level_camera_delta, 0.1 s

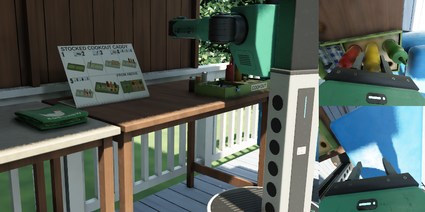R 837 113 2109, 1 100 0, 84 -1 54, 63. L 448 211 2043, 0 100 0, 91 0 41, 47. Base. Camera 1142, 0 21 98, 100 0 0

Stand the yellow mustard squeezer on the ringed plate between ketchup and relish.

R500500500 L500515499500500500495 B500500500
